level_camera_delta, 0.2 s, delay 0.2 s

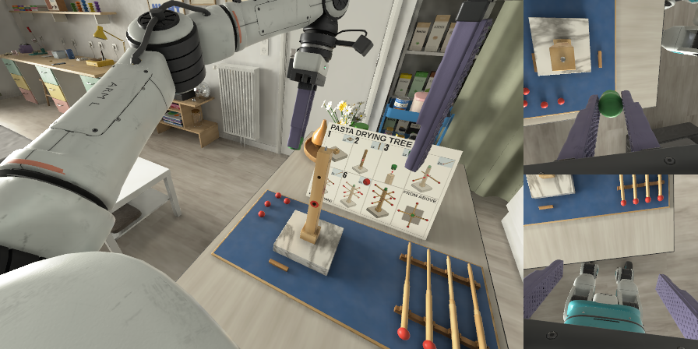R 198 115 141, 0 100 0, 71 0 -71, 128. L 76 241 461, -16 96 -24, -36 -28 -89, 30. Base. Head 45 36. Camera 625, 0 59 81, 100 0 0

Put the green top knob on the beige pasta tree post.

R500500500500500500500 L568488515526476486470 B500500500 E500501
